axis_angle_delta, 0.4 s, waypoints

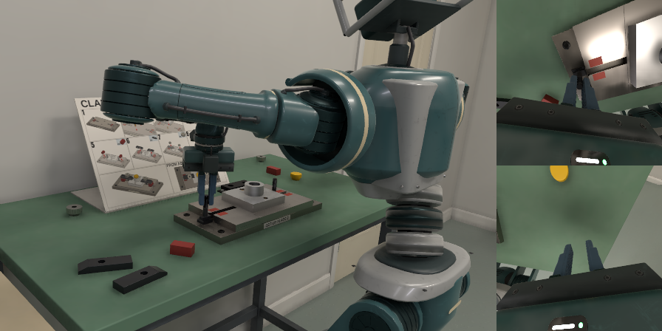R 359 -371 130, 0 0 -100, 45 -89 0, 26. L 342 213 76, 1 0 -100, -54 -84 -1, 11. Base. Camera -401 874 431, 66 -71 -26, -72 -69 7

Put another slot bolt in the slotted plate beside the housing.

right position: 0.0 0.0 0.0
left position: 0.1 -2.7 0.0; rotation: -0.89 -0.45 -0.07 0.3; gripper: 0.0
